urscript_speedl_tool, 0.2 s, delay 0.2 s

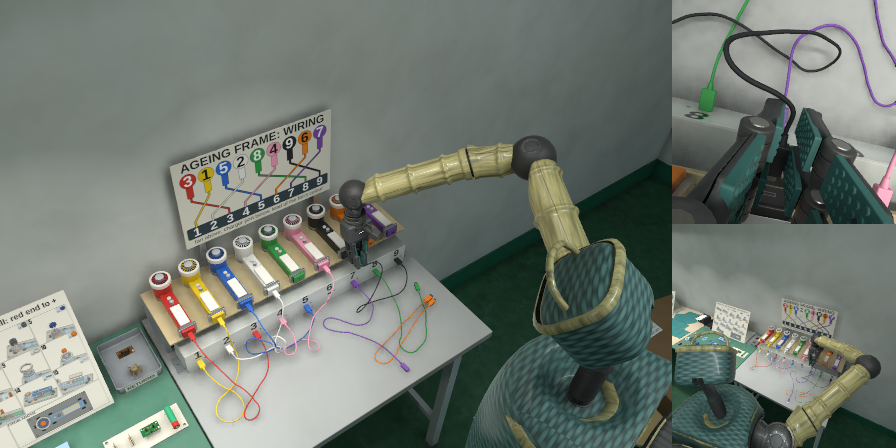R 93 1313 1250, 8 99 -12, -84 1 -54, 12. Camera 1464, 1 68 73, 100 -2 0

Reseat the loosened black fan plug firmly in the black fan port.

speedl(in_tool([0.006, -0.011, 0.014, -0.02, -0.24, -0.05]), a=5)
rq_move(254)
